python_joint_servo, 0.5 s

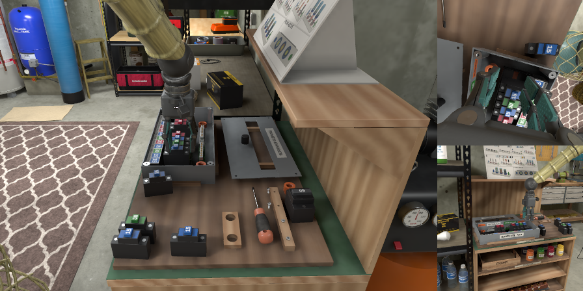R joints 138 17 28 107 -44 -47 -20, 714 -119 124, 0 0 -100, -90 44 0, 52. Torso joints 643. Camera 471 -845 558, 38 77 -50, 90 -44 1
arm.servo_j([2.407, 0.303, 0.486, 1.872, -0.764, -0.821, -0.345])
arm.gripper.move(0.052)
torso.move(0.643)

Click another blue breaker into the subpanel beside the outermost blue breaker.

arm.servo_j([2.506, 0.462, 0.344, 1.985, -0.836, -0.813, -0.425])
